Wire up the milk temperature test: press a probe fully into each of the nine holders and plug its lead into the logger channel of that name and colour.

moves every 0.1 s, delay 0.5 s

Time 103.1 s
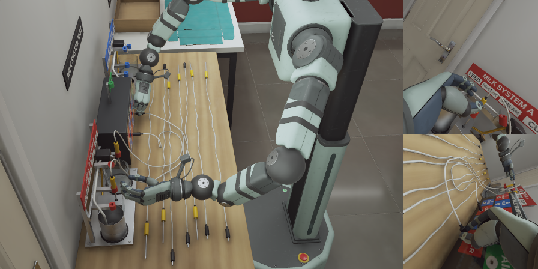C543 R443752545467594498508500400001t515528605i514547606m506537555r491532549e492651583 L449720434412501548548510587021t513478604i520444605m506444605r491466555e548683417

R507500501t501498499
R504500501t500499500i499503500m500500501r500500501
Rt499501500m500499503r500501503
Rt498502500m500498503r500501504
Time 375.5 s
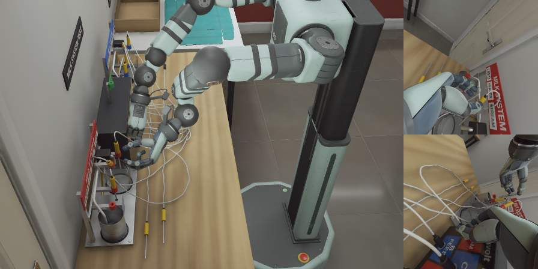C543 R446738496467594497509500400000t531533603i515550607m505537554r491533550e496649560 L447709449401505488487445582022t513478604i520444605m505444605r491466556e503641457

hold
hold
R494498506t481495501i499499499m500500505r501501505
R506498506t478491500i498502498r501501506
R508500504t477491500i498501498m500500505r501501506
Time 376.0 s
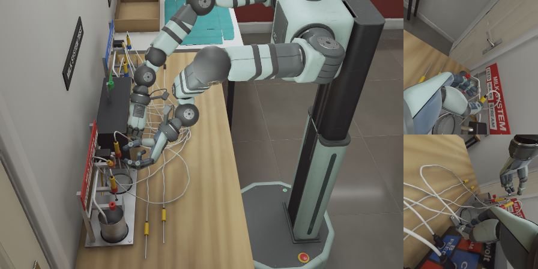C543 R446738496467594497509500400000t531533603i515550607m505537554r490533550e496650560 L448709449401505488487445582022t513478604i520444605m505444605r491466556e503641457

R509501502t491495500i498499498m500500502r501501504
R511500500t500499501m500500502r501501503
R512500498t504502501m500500502r500501501
R509501497t504502500i499498499r500500499
R505502498i500499500m500500502
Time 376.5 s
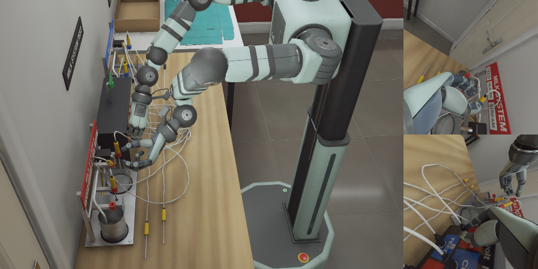C543 R447738497466594498507500400004t514528604i513553606m505536559r491533554e496646560 L446710449401506488487445582022t513478604i520444605m505444605r491466556e503641457

Rr500499498
Ri500500501
hold
hold
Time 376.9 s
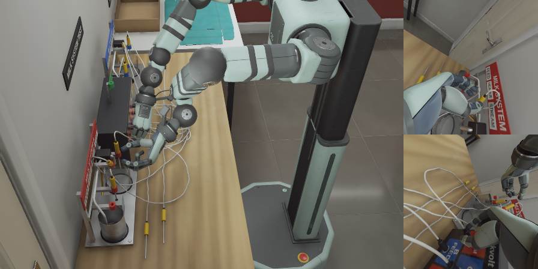C543 R450739496466594498506500400006t511526605i513553605m505536561r492534558e497644560 L446709449401506488487445582022t513478604i520444605m505444605r491466556e503641457

hold
hold
R502499500
R503498500
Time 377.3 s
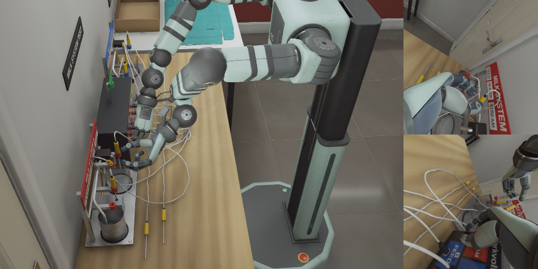C543 R451739495466594498506500400005t512527604i513552605m505536563r492534556e497644559 L446709449401506488487445582022t513478604i520444605m505444605r491466556e503641457

hold
hold
hold
Rt500501500i500499500
Rt500504500i500495500
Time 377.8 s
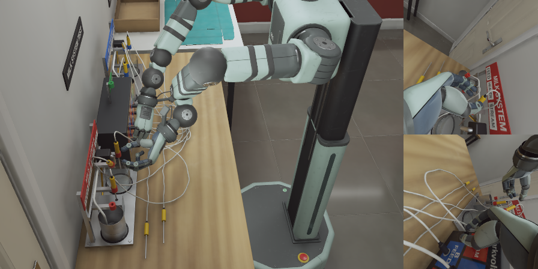C543 R451739495466594498506500400005t512527604i513552605m505536563r492533555e497644559 L446709449401506488487445582022t513478604i520444605m505444605r491466556e503641457

hold
Rt500505500i500495500
Rt501500500i501494500
Rt500499500i501495500
Ri501494499
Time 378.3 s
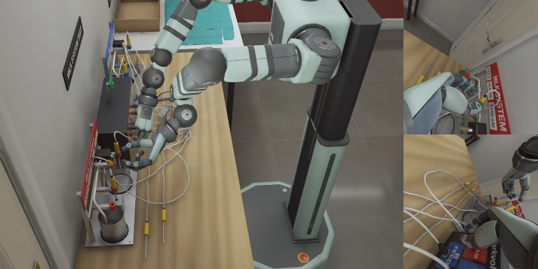C543 R451739495466594498506500400004t512527604i513552605m505536563r492533555e497643559 L446709449401506488487445582022t513478604i520444605m505444605r491466556e503641457

Rt501506498i501494497m500500499
Rt502515495i502488495m500500498r500500498
Rt502522492i503482491m500500497
Ri503481491r500500497
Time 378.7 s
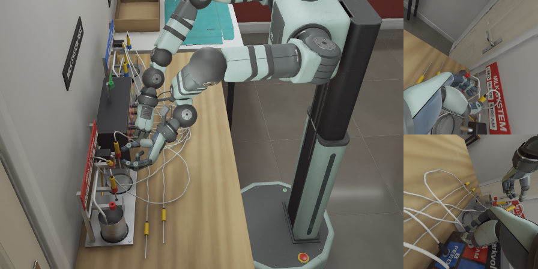C543 R451739495466594498506500400000t513530605i513546606m505536563r492533555e497643559 L446709449401506488487445582022t513478604i520444605m505444605r491466556e503641457

Ri503481491m500500498r500498498
Rr500499497
Rm500500499r500499497
hold
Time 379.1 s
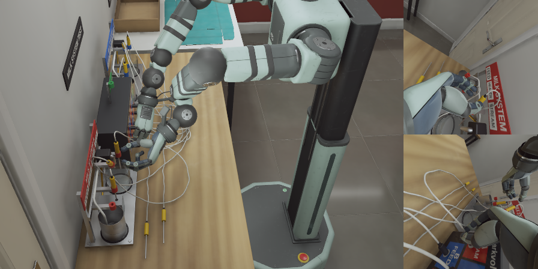C543 R451739495466594498506500400000t513530604i514544605m505536561r492534555e497643559 L446709449401506488487445582022t513478604i520444605m505444605r491466556e503641457

hold
hold
hold
hold
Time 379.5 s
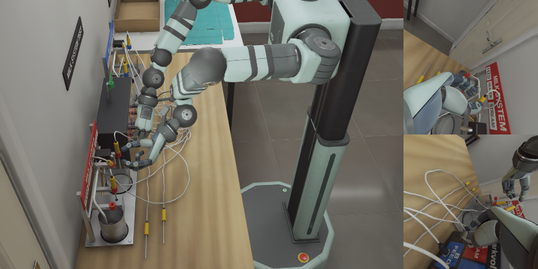C543 R451739495466594498506500400000t513531604i515544605m505536559r492532551e497643559 L446709449401506488487445582022t513478604i520444605m505444605r491466556e503641457

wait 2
R498498501
R495498501
R492497502
R489497502
R487497503
R485496503
R485496503i502486494
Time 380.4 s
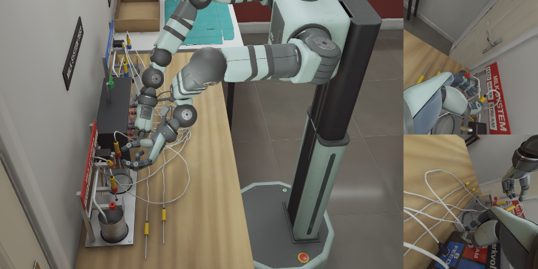C543 R451739495467594498507500400000t513531604i515543605m505536559r492532550e497643559 L446709449401506488487445582022t513478604i520444605m505444605r491466556e503641457

R484496504
R484496504
R483495504
hold
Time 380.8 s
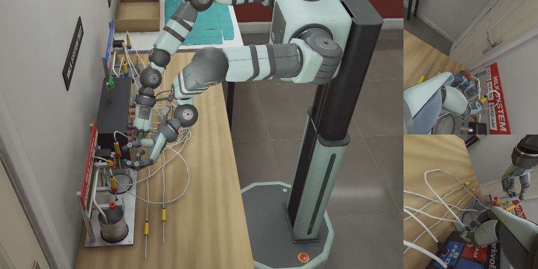C543 R450739495468595498508500400000t516532604i515543605m505536559r492532550e497645559 L447709449401506488487445582022t513478604i520444605m505444605r491466556e503641457

Ri502491497
hold
hold
R483495504
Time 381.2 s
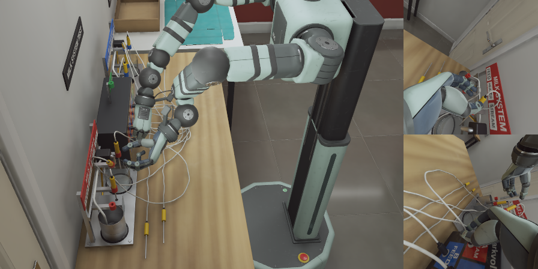C543 R450739495469595498508500400000t516532604i514543605m505536559r492532550e497647559 L447709449401506488487445582022t513478604i520444605m505444605r491466556e503641457

R482494504
hold
hold
R482495504
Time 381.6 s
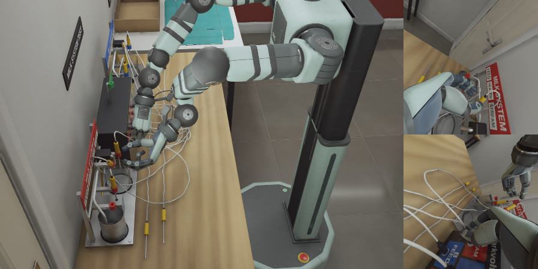C543 R450739495469595498508500400000t518534604i516545606m505536559r492532550e497647559 L447709449401506488487445582022t513478604i520444605m505444605r491466556e503641457

hold
hold
R481494504
R480494505
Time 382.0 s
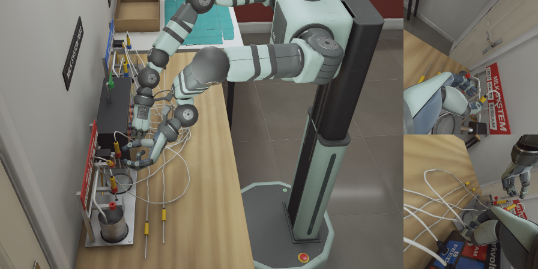C543 R449739495469595498508500400000t519534604i516545606m505536559r492532550e497647559 L447709449401506488487445582022t513478604i520444605m505444605r491466556e503641457

R480494505
hold
hold
R479493505
R480493504
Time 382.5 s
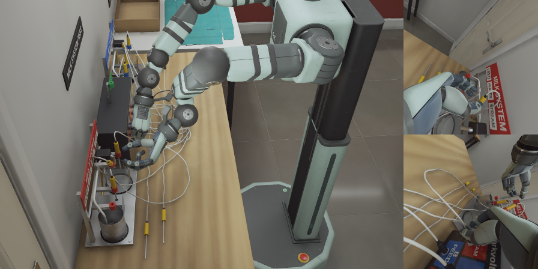C543 R449739495469595498508500400000t519534604i516545606m505536559r492532550e497648559 L447709449401506488487445582022t513478604i520444605m505444605r491466556e503641457

hold
hold
hold
hold
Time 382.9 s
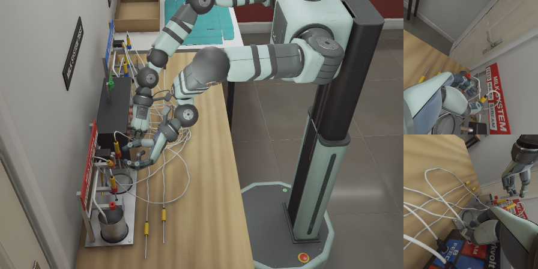C543 R448739495469595498508501400000t520535603i516546607m505536559r492532550e497648559 L447709449401506488487445582022t513478604i520444605m505444605r491466556e503641457

R491493504t492495501i497501498m500500504r500501506 L502500500498504497500e501491501
R500492505t490490501i496506497 L507500498496508495500e502485501
R503493504t489485501i495510496 L512499496494511493500
R505493503t490485500i496510496r500501502 L516497496492513491500
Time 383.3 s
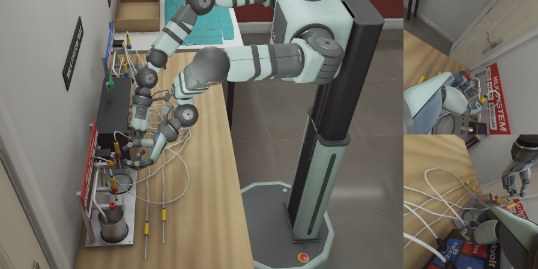C543 R448740495469595498509501400000t520535603i516546607m505536559r492532550e497649559 L447709449401506488487445582022t513478604i520444605m505444605r491466556e503641457

R510488502501504501500t499493500i497509497e501486503 L518495496491514491500
R513481502502509501500t503500500i499502501 L519495496492515491500
R514476503503513501500i500498502 L518497495492515490500
R515475506504515501500i501496503e507471498 L516498495492515490500
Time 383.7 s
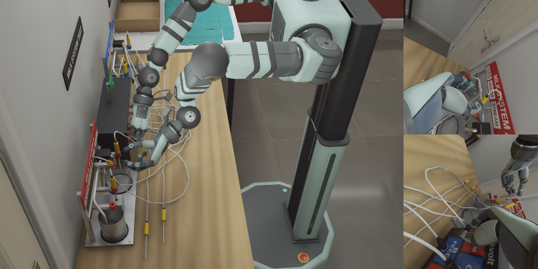C543 R448738496467594498507500400002t514529604i513552605m505536562r492533555e497646560 L448710448401510495491449585022t513478604i520444605m505444605r491466556e503638457

R514478516505515502500e507471504 L514498496492515490500
R514482527506515503500e507473506 L514497498491515491500
R514488536507515503500i500498500 L514496499491515491500e507478513
R513492542507514503500 L514496498492515490500
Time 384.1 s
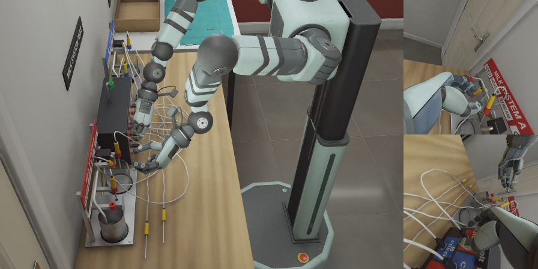C543 R451733497465594503498502400015t511520604i512560603m505536563r492534556e497638560 L455709447404525514503460592022t513478604i520444605m505444605r491466556e508628450

R513493544507513504500 L515497496492515490500
R512494544508513504500 L514497496492516491500
R512495545508513504500 L512499497492516492500
R512495545508513504500 L510501497491515492500
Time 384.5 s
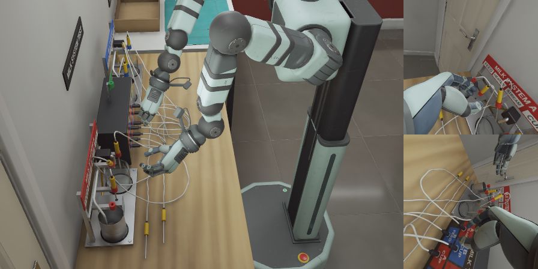C543 R457724505464592518476510404012t512522605i513557606m505536563r492534556e501624562 L462709444414541529518471594022t513478604i520444605m505444605r491466556e514615451

R512494545507513504500 L507505498489515493500
R512495545507513503500 L503508499489515494500
R511496546507513503500 L501511498489515495500
R510496546506513504500 L500512498488515495500
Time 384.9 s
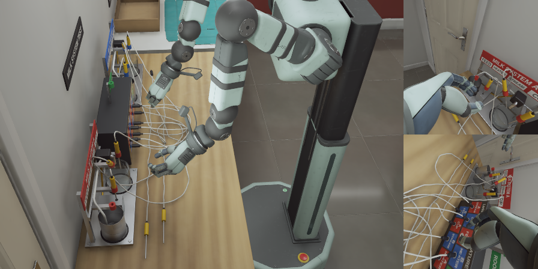C543 R462721525465587535457518412011t512522605i513556606m505536563r492534556e505615564 L468709443429557541534478591022t513478604i520444605m505444605r491466556e517609452

R507499546503513504500 L500512498488515496500
R503503547500514503500e493503516 L500512499489515496500
R499507547497514502500e489506524 L500512499489514495500
R495509548494513503500e490506526 L499512500488514495500
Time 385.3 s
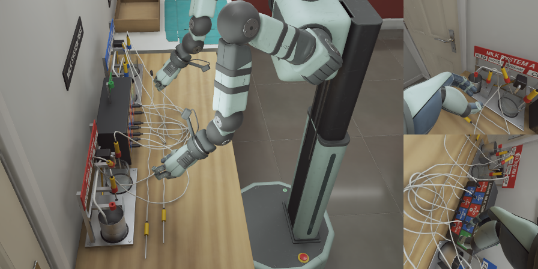C543 R467719545469580551440524424011t512522605i513556606m505536563r492534556e508609564 L471712442445570545552487584022t513478604i520444605m505444605r491466556e518609450

R494511548493513503500e490507532 L499512500488515496500
R494511547492513503500 L500512499488515496500
R495511547492513503500 L501512499488515496500
R495511547492512503500 L501512499489514496500
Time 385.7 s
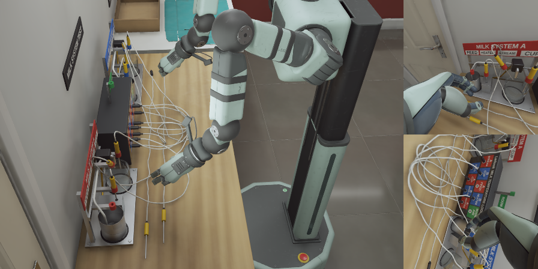C543 R470719564476577559424523439011t512522605i513556606m505536563r492534556e508608568 L471719440460581543569496572022t513478604i520444605m505444605r491466556e515614450

R494511548492512503500 L501512499489514495500
R494511547492513503500 L500512499488515495500
R495511547492513503500 L500513499488515496500
R495512546492512503500 L500513499489514496500
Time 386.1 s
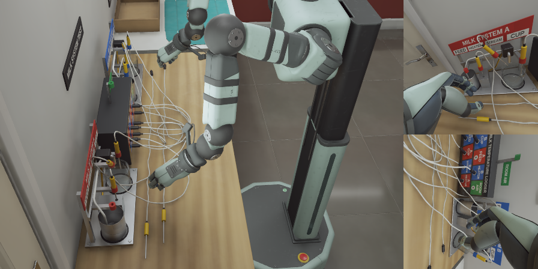C543 R467724584484583554413514453011t512522605i513556606m505536563r492534556e503611582 L470725439475590534583502555022t513478604i520444605m505444605r491466556e512618452

R496514545492511502500 L500514500488514495500
R496516543493510502500 L501515500488514495500
R498518538495508501500 L501515501489512496500
R499516531496505501500 L501513501491510497500
